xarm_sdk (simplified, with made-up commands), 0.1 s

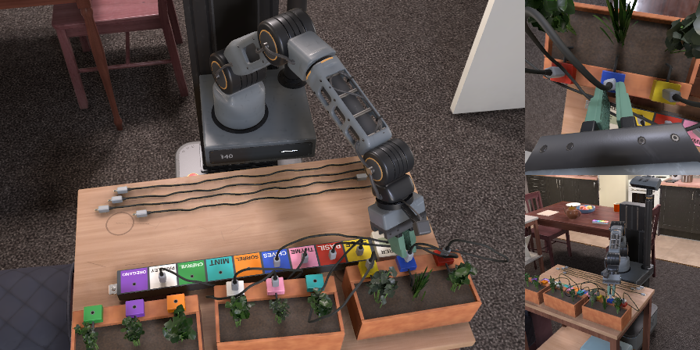R 632 277 885, 47 19 -86, 39 -92 1, 12. Base. Camera 1196 -68 1886, -61 7 -79, 11 99 0
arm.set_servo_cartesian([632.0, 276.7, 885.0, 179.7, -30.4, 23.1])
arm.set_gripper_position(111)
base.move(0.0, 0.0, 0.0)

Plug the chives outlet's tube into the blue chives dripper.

arm.set_servo_cartesian([632.1, 276.9, 877.1, 179.7, -29.2, 22.5])
arm.set_gripper_position(0)
